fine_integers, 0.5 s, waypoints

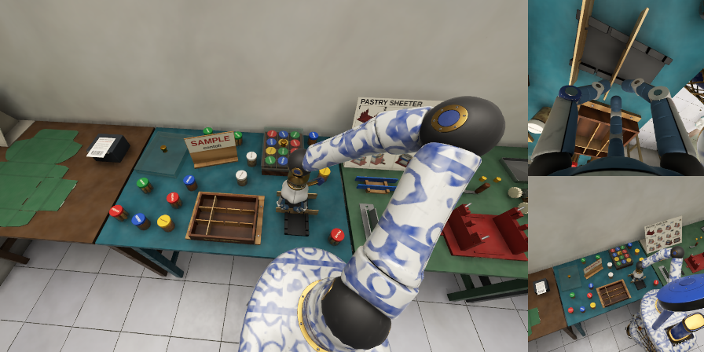R 399 87 82, 2 0 -100, -99 11 -2, 20, tips 0 -18 146, 15 9 147, -16 9 146. Base. Camera 13 157 794, 58 5 -81, 8 -100 0
39936,8665,8204,-20845,23272,-170,1996,0,-1785,14630,1534,925,14690,-1567,922,14642,0,0,0

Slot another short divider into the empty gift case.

40258,5867,7340,-21948,22241,-186,2012,0,-1829,14701,1518,927,14693,-1545,919,14639,7,0,2
